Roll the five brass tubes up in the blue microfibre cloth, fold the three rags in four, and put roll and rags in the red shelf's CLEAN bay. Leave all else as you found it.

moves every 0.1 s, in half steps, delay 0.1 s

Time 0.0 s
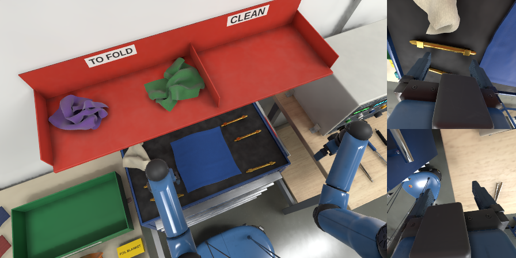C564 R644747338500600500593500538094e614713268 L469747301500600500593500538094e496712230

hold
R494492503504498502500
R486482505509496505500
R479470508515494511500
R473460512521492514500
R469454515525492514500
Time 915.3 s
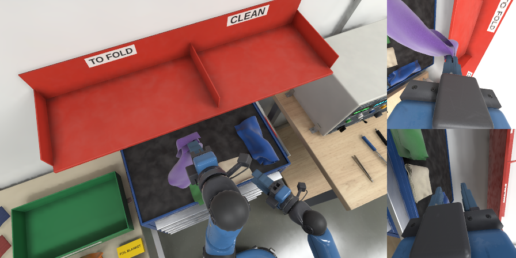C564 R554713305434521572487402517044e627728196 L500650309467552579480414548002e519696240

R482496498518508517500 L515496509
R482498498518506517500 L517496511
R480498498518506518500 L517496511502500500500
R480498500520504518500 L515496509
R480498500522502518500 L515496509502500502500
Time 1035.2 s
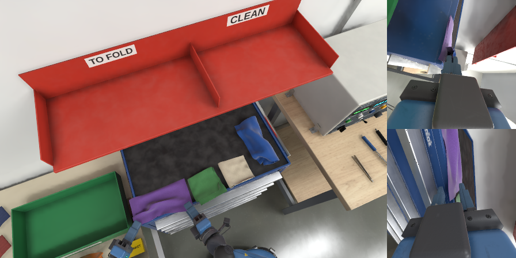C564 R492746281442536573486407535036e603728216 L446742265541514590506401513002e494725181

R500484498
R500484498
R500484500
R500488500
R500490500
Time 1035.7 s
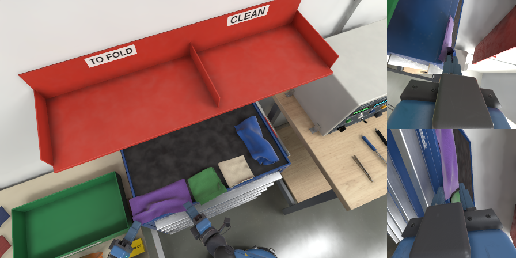C564 R492743281442536573486407534036e602727216 L446742265541514590506401513002e494725181

hold
hold
hold
hold
R502504500500500500493
R502508498
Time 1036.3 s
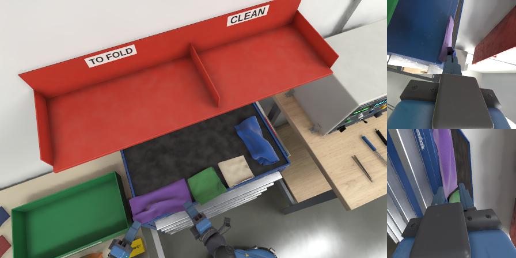C564 R492741281442536573486407534036e602727216 L446742265541514590506401513002e494725181

R502510496
R502510496
R504510496
R502510496500500500493
hold
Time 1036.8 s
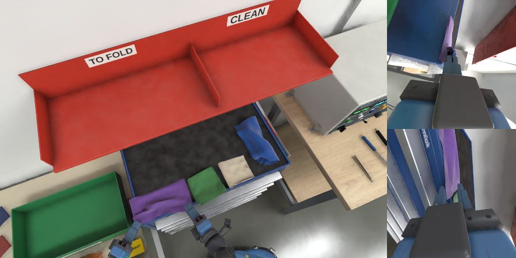C564 R493744280443536574486407534023e603728215 L445742265541514590506401513002e494725181

R500500498500500500493
hold
R502500500500500500494
hold
R500498500500500500497
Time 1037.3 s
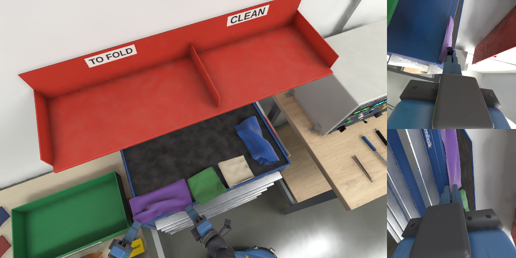C564 R493745280443536573486407534008e603728215 L445742265541514590506401513002e494725181

hold
R500500500500500500497
R500500500
hold
R500498500
R499492506 L500496500
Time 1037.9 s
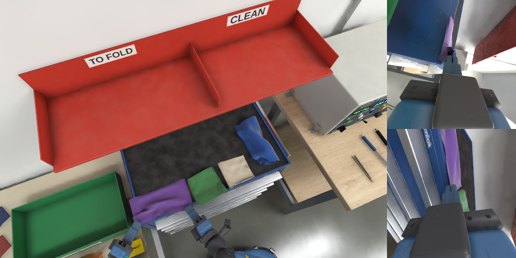C564 R493745280443536573486407534002e603728215 L445742265541514590506401513002e494725181

R499486512 L498490502
R497480516498498500500 L496486504
R496474520 L497482506
R496474522496500500500 L497480508496500498500
R496476522494500499500 L495480512490500495500
